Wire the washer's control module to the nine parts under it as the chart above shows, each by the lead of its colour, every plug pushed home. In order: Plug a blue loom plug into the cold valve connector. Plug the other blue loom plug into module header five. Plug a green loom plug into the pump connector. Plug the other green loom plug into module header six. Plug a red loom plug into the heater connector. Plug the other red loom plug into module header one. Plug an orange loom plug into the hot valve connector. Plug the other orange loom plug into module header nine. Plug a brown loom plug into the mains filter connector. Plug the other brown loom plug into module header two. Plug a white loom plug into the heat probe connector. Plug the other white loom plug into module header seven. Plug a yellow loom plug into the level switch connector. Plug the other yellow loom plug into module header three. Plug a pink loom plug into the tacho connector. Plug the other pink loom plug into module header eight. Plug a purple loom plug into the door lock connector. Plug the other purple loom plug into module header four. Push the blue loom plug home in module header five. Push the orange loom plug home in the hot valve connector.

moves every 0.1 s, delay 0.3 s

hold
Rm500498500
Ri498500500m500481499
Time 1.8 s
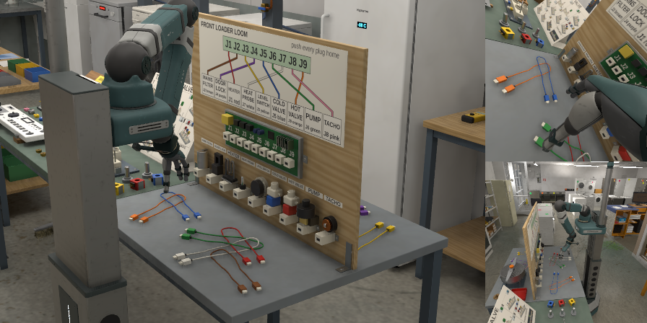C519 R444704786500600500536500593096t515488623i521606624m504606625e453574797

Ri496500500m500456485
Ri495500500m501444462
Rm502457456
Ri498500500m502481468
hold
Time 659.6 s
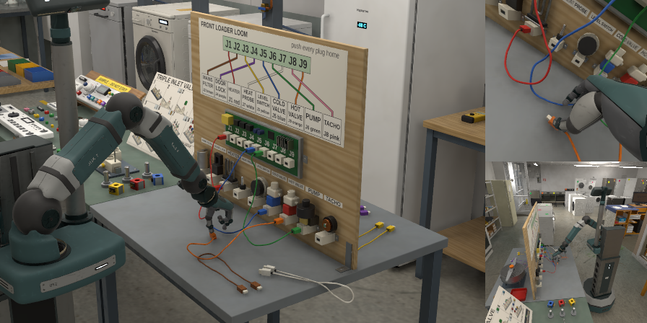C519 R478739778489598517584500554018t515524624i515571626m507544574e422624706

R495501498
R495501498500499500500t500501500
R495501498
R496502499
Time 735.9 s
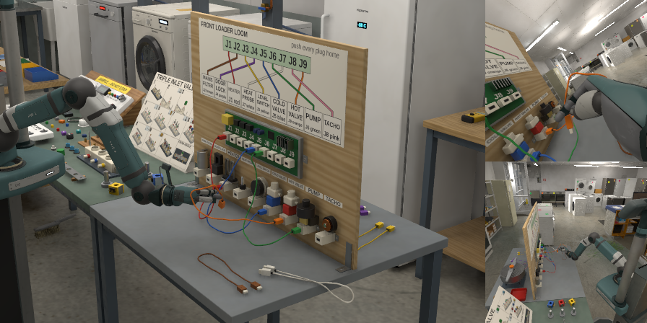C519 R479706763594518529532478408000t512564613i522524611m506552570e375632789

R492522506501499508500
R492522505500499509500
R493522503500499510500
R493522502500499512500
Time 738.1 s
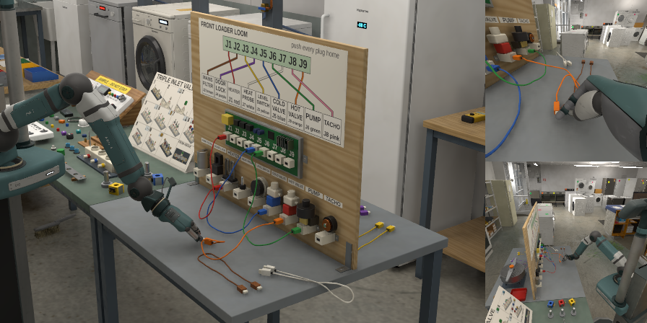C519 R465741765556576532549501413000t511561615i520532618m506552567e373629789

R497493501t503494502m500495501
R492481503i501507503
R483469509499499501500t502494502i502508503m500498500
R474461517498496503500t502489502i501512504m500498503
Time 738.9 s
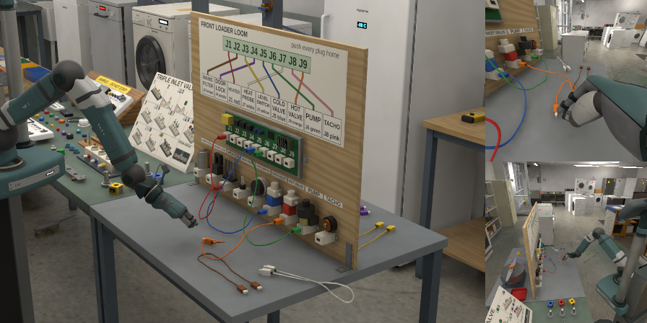C519 R459731768555577532550501413000t509545621i521546624m506545568e365617792

R456476537496488511500t502499501i498505499
R455476535496488511500t502500501
R454476534496487511500i499502498
R453475532496487510500i498502499
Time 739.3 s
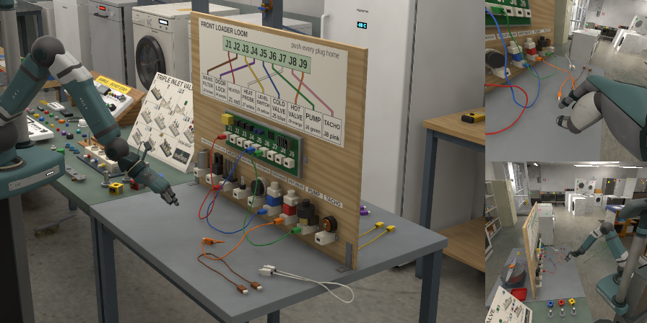C519 R442718782541585534561503420007t512530623i520560628m506544574e349601801

R453476530496487510500t501501500
R452476528496487511500i498500499
R457479524497488510500
R466483518497490507500
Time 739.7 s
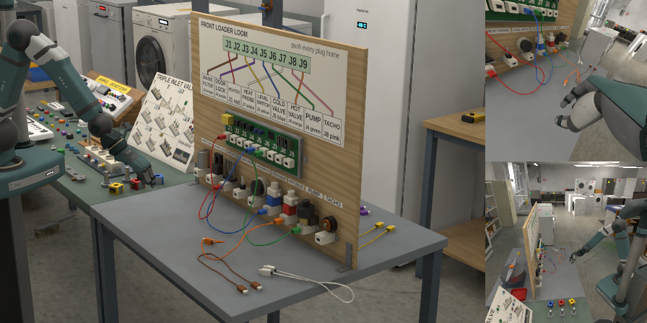C519 R419706797519592534574509434009t514529624i518563626m506544574e328590808

R478490512498493505500t501501501i499500500
R491496507
R498499503
hold
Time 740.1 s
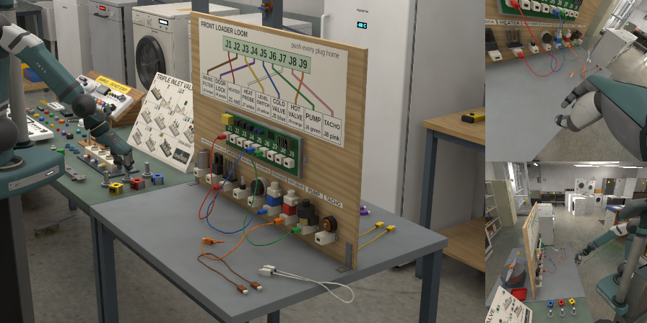C519 R401697807502595531583515446008t514530624i516563625m506544574e307587813

hold
hold
B499500499
B492500489
B479501472
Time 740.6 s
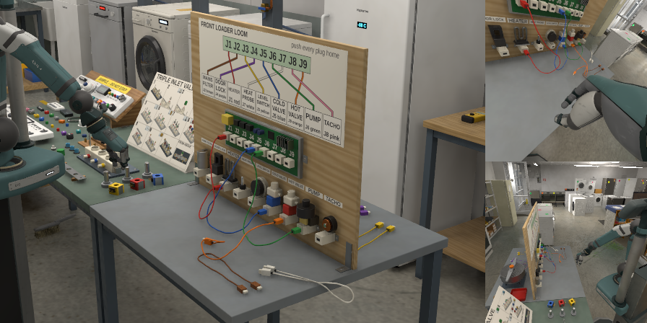C519 R398696808499595530584517448008t515531625i516563626m506544574e304587814

B466501455
R498499501 B459502446
R499499500 B458502444
B463502451
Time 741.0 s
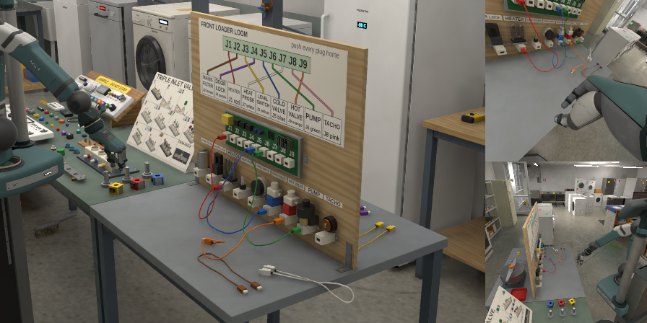C519 R395697806500595530582518445008t515531625i516563626m506544574e301587815

B473501466
B488500484
R502501499 B498500488
B501500475
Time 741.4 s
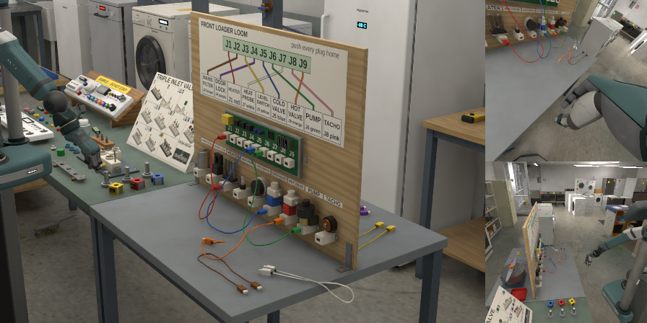C519 R377696801505595530572517433008t515531625i516563626m506544574e286587825

B500500457
B499500448
B499500450
B499500464
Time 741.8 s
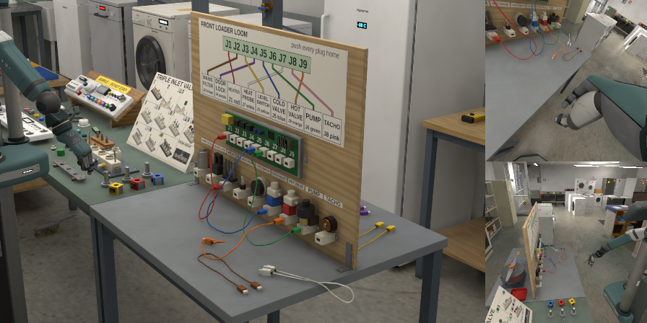C519 R373697797507595530568517429008t515531625i516563626m506544574e283587827

B500500483
B504500496
B511500499
B520500496
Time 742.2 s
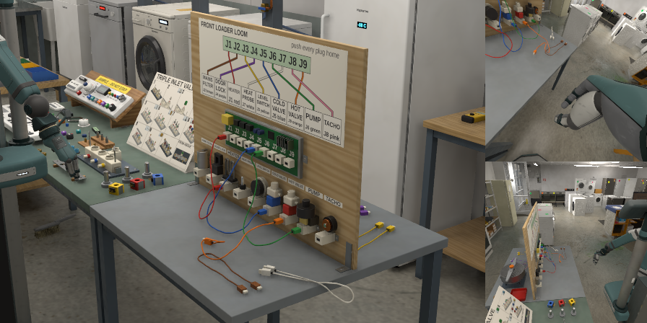C519 R366696785511595528558517420008t515531625i516563626m506544574e281587825

B529500493
B537500490
B544500488
B551499487
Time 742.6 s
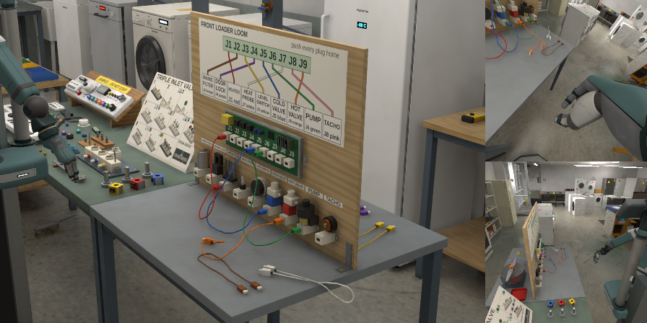C519 R367696781511595528557517419008t515531625i516563626m506544574e284587822

B557499485
B561499486
B565499485
B568499484
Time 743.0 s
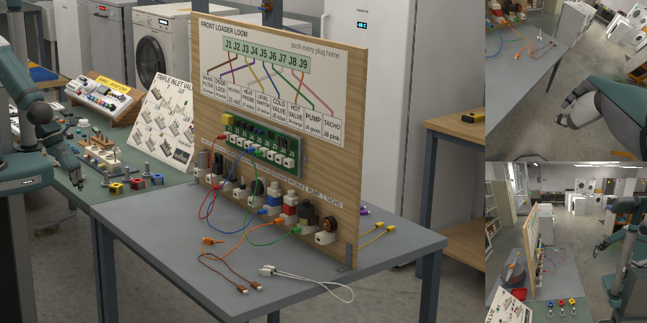C519 R374696764512595528554517418008t515531625i516563626m506544574e293587805

R500500500 B570499483
B570499483
B569499483
B568499483
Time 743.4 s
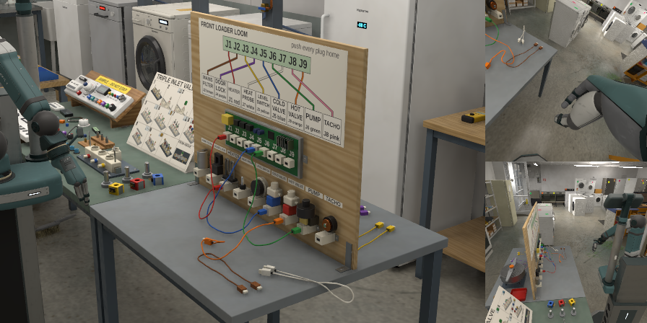C519 R386696732513595527550517415008t515531625i516563626m506544574e305587780

B565499484
B561499485
B556499487
B550499488
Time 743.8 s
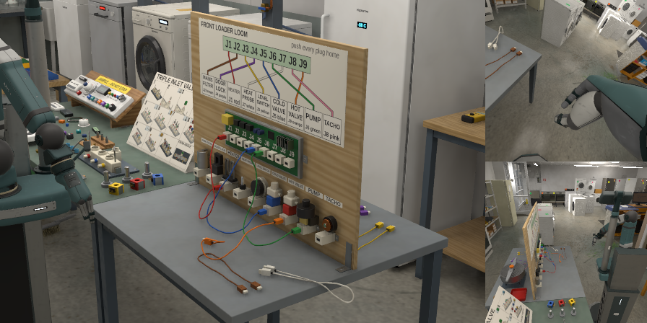C519 R395696700515595527545517413008t515531625i516563626m506544574e318587753

B543499490
B535500492
B528500495
B520500495
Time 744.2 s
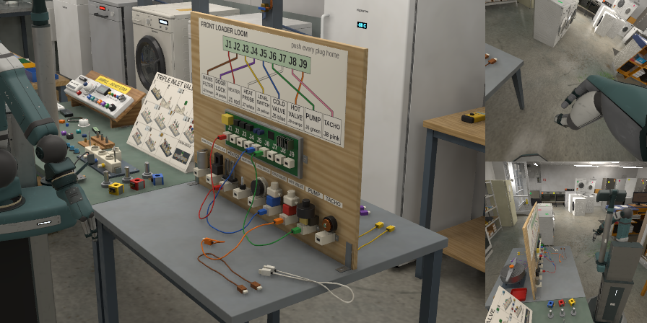C519 R402696673516595526541517411008t515531625i516563626m506544574e327586730

B511500496
hold
hold
hold
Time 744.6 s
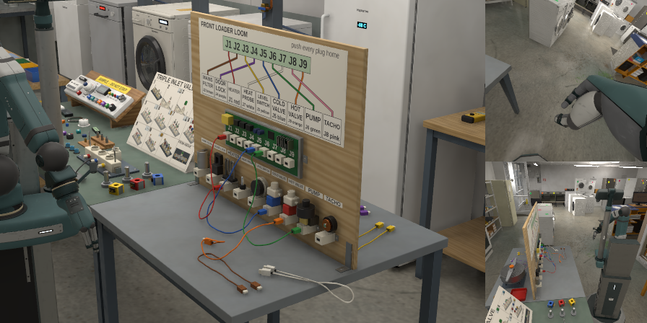C519 R405696660516595526540517410008t515531625i516563626m506544574e331587718

hold
R510501506498493501500
R520502514496486501500
R530503521493479501500
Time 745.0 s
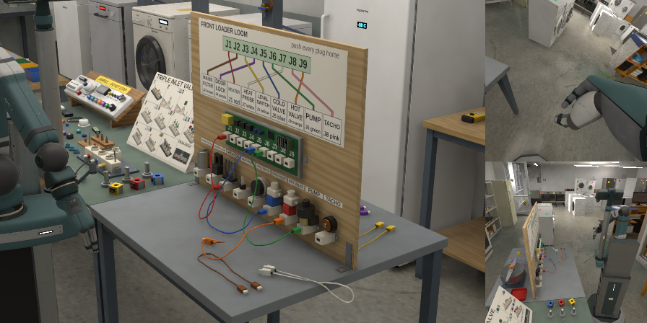C519 R405696659517595525539517410008t515531625i516563626m506544574e331587717

R537504527492474501500
R540504534491472501500
R540505538491472501500
R538504542490472500500
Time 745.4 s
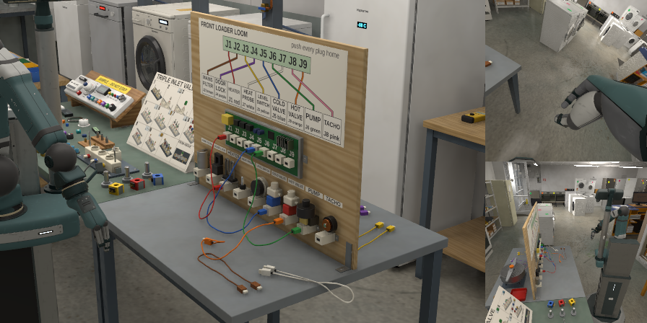C519 R411697663512597523551514415008t515531625i516563626m506544574e334587715

R536504545490471499500
R534504548490471499500
R533505551490472499500
R530505554490472498500
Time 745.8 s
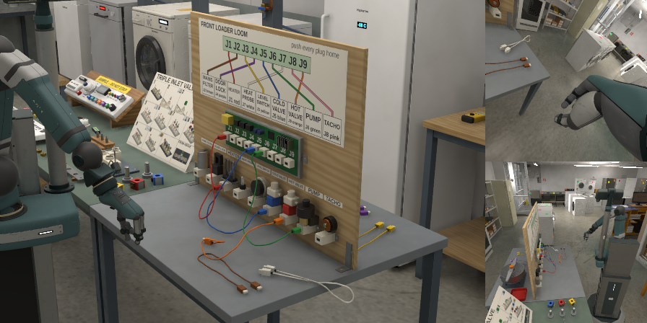C519 R429699678501599510584505447008t515531625i516563626m506544574e342587712

R527505557490472497500
R524505559489472496500
R521505561489472496500
R517505564489472496500
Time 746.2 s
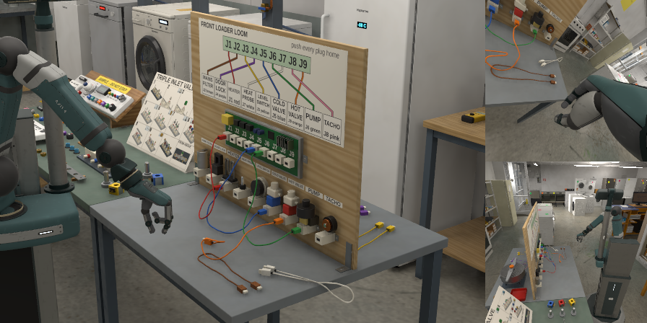C519 R443701697501600494599499486008t515531625i516563626m506544574e350589713

R514505566490472495500
R510506568490472494500
R506506568490472494500
R502505569490473493500
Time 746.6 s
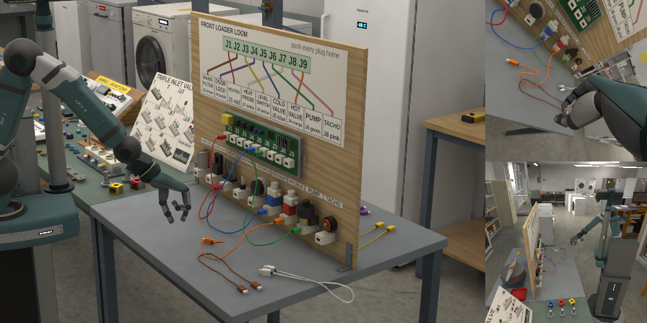C519 R453703720511597480596495528008t515531625i516563626m506544574e358591718

R499508568491474493500
R496520561492477493500
R495532550494481494500
R496536530496489496500
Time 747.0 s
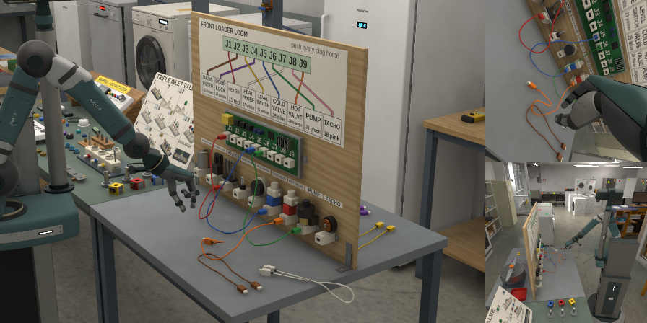C519 R457706747529592472576496565008t515531625i516563626m506544574e364593726

R497533513
R498520504
hold
hold
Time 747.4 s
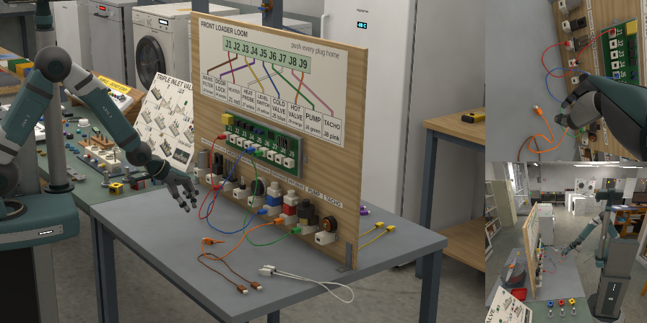C519 R458717767543586473556499583008t515531625i516563626m506544574e373600735

R499500501500500500500
R502502501
R513508502500501501500
R525516504500502502500
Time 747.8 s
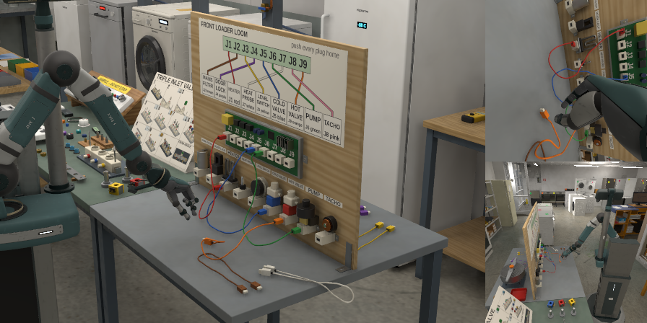C519 R457722768544586473555498583008t515531625i516563626m506544574e376602737

R533524504500502502500
R533529503500502501500
R523526500500502500500
R512520497
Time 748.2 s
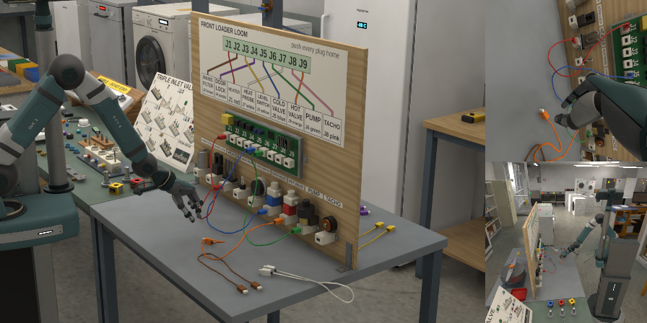C519 R463726769542587472556499583008t515531625i516563626m506544574e381606738

R504511497500501500500
hold
hold
hold
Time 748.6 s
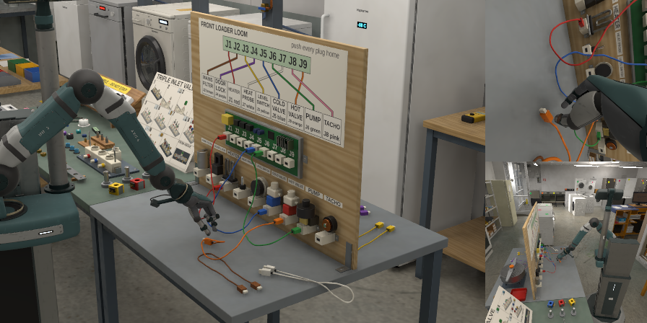C519 R473737768540587471559500581008t515531625i516563626m506544574e391616740

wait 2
R500501500
R500502500
hold
R500501500
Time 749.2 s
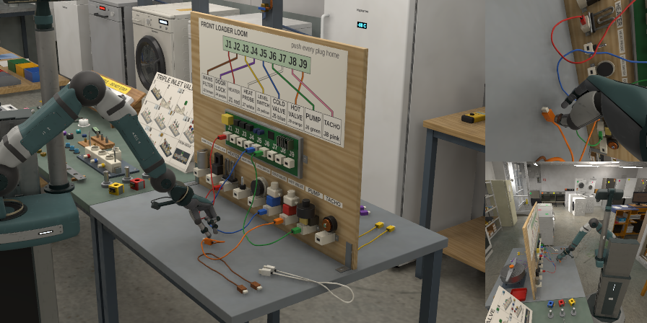C519 R473738768540587471559500581008t515531625i516563626m506544574e392617741

R499502500
hold
R500501500
R500501500
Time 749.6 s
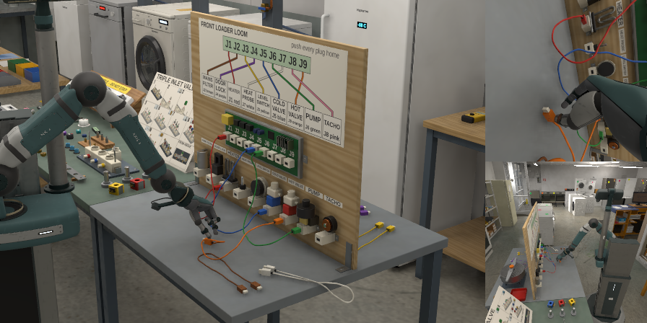C519 R473738768540587471559500581008t515531625i516563626m506544574e392617741

R500502500
hold
R500503500
Rt502499500
R500500500
Rt504499500
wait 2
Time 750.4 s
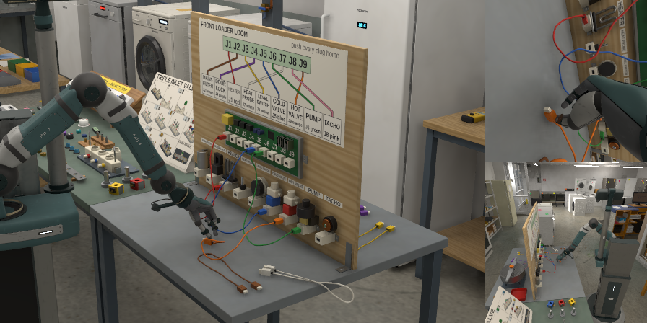C519 R473739768540587471559500581007t513531624i516563626m506544574e393618741

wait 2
R498500499t503499500
R497500498
R497500498
R498500498t501500500
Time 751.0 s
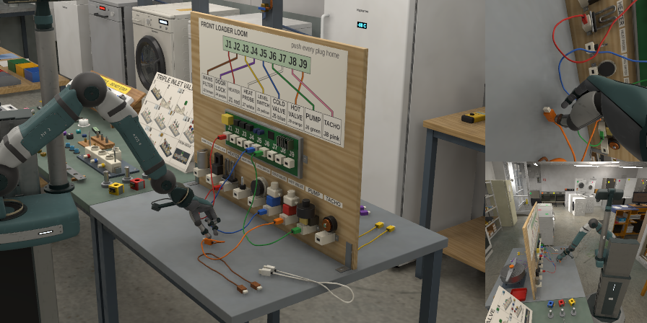C519 R473739768540587471559500581008t515531624i516563626m506544574e393618741

R498499497t498501500
R497499495500501500500
R497499495
R497500495
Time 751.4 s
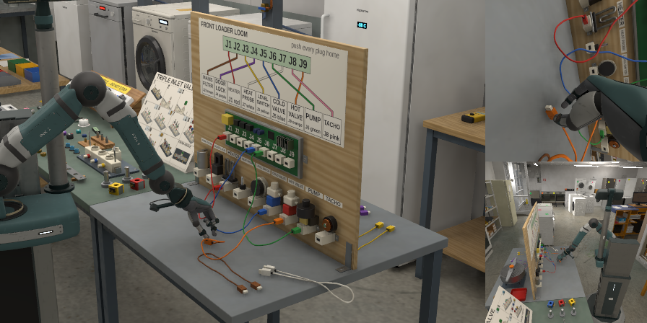C519 R472739767540587471559500581008t517530624i516563626m506544574e392617740

R496501495500501500500
R496502495
R497502496
R498502496
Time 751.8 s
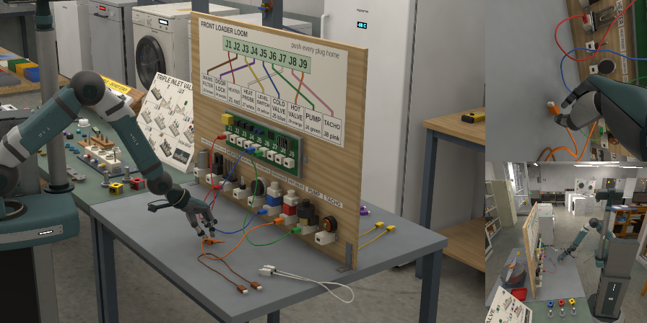C519 R471739765539587470560500580008t515531624i516563626m506544574e392616740

R498502496
R498503496500501500500
R498504497
R498505497i500498499
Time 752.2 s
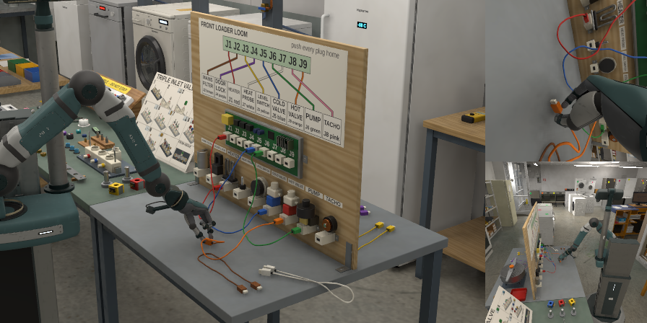C519 R470740763539587470560500580008t515531624i516564626m506544574e392616739

R498507496
R498509496i500496499
R498510497
R498511497i501494500
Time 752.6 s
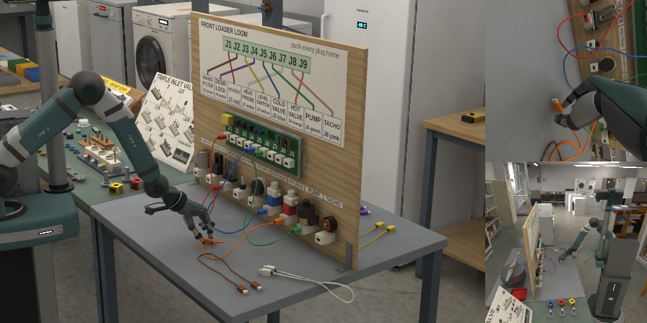C519 R469740763540587470561499579009t515531624i515566626m506544575e392616739

R498511496i501493500
R499510496
Ri499500500
Ri500502500
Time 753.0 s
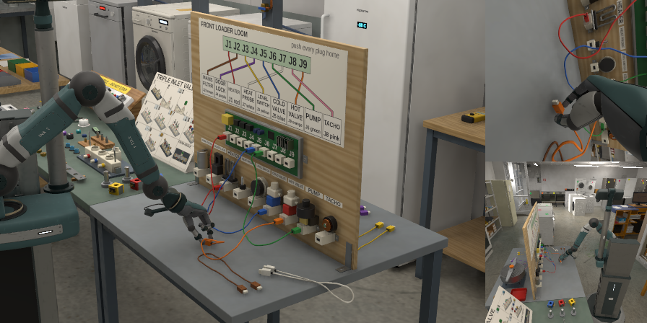C519 R469741763540587471561499579009t515531624i515566626m506544575e392617739

R500498500i500503500
R500490500499499501500
R500482501497498503500
R501484503493495509500
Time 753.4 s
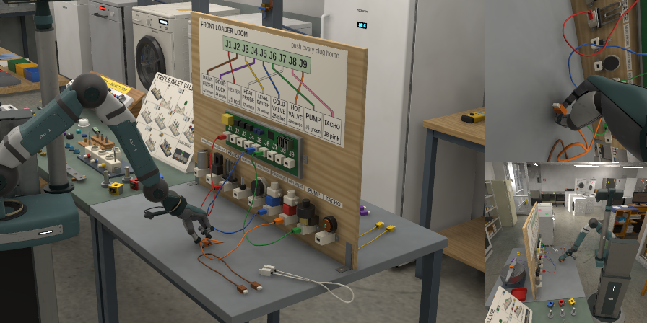C519 R468743762539587470561500579007t515531624i516561625m506544575e393618739

R502491505488492514500
R503496506487490517500
R502499506488490516500
R501504505492493511500
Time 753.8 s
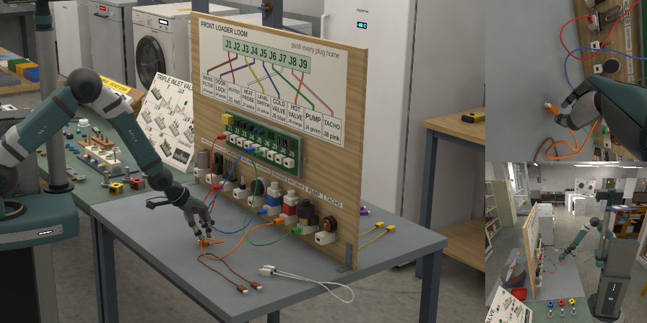C519 R469738762532588465556512582007t515531624i516563625m506544575e390614738

R500509504496496505500
R500507502
hold
hold
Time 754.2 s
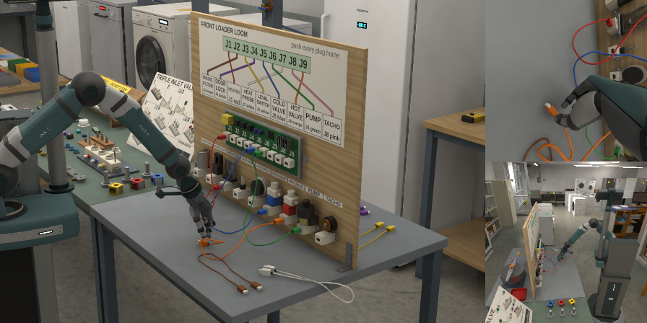C519 R469738764520587455541534585007t515531624i516563625m506544575e392617740

hold
R500501501
R501501502
R501501501
R500502500
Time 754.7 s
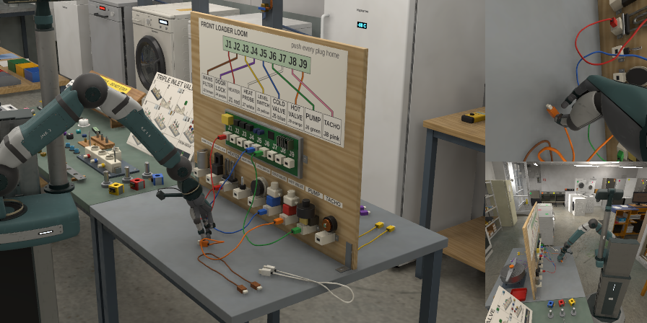C519 R469740765520587455540534585007t515531624i516563625m506544575e393619741

hold
R499501500
R500501500
R500501500
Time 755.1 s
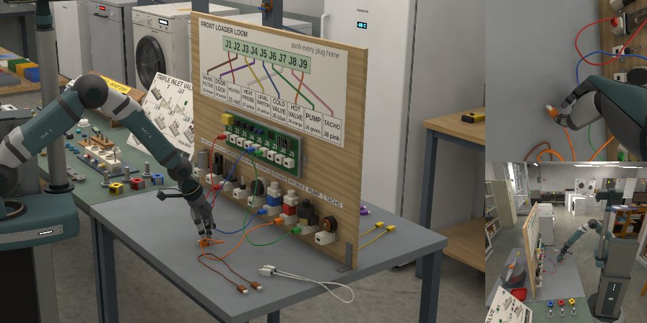C519 R469740765520587455540534585007t515531624i516563625m506544575e394619741

R500499500
hold
hold
hold
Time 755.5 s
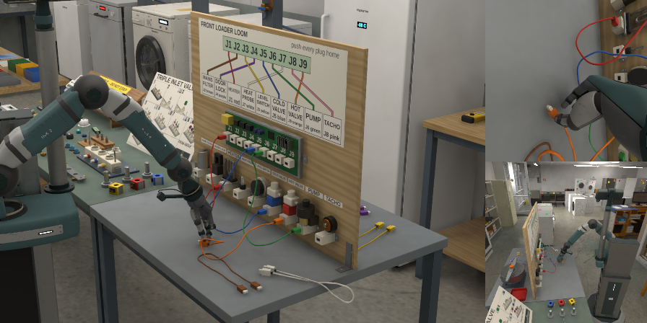C519 R469741765520587455540534585007t515531624i516563625m506544575e394620741

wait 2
R499500499
R499500497
R499500496500501500500
R499500497
R498500497
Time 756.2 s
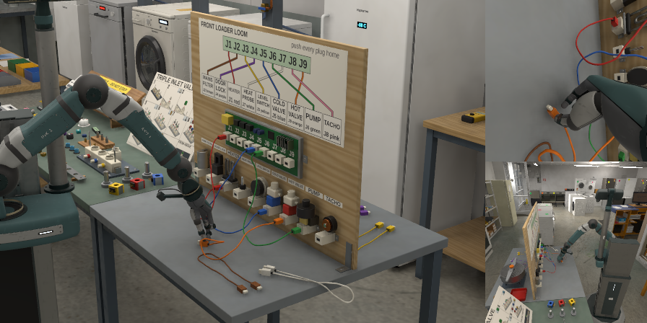C519 R469740765520587455540534585007t515531624i516563625m506544575e394619741

R498500496
R498501496
R499501497500501500500
hold
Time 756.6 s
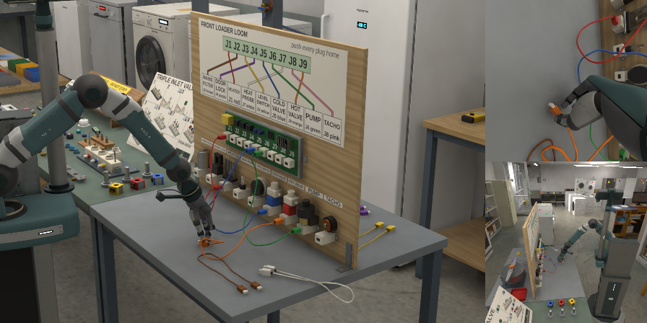C519 R469741763520587455541534585007t515531624i516563625m506544575e393619741

hold
hold
R500498501
R500496502
R501496504500499500500
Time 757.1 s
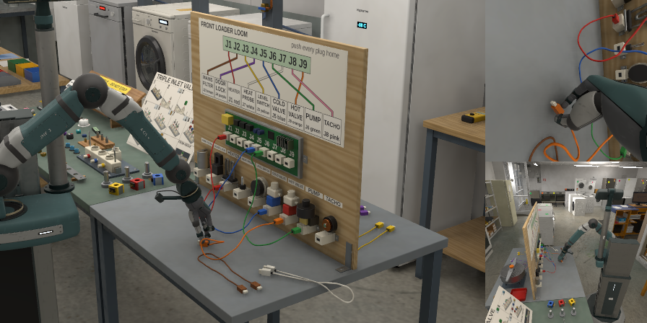C519 R468741762519587455542534584007t515531624i516563625m506544575e393619740

R503498506
R503500507500499500500
R502501506500499500500
R501501503
